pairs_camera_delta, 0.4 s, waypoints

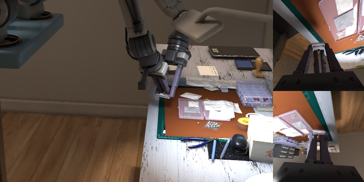R 89 -7 1460, 30 50 81, -87 -20 45, 7. L 93 5 1474, -26 96 -11, 87 19 -45, 38. Camera 583, 3 -94 -35

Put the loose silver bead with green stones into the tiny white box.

R: position x=+4 y=+8 z=+10 grip=+1 | L: position x=+0 y=+0 z=+0 grip=-3
